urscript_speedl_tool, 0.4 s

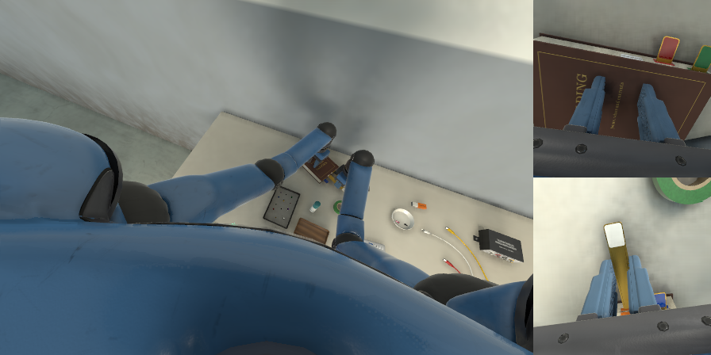R 350 785 337, 0 100 1, -79 0 -62, 17. L 231 769 451, 0 100 0, -63 0 78, 39. Base. Camera 816, 0 90 43, 100 0 0

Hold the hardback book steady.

speedl(in_tool([-0.003, -0.004, 0.003, 0.00, 0.00, 0.00]), a=5) # right
rq_move(215) # right
speedl(in_tool([0.000, 0.000, 0.000, 0.00, 0.00, 0.00]), a=5) # left
rq_move(149) # left
set_base([0.000, 0.000, 0.000])
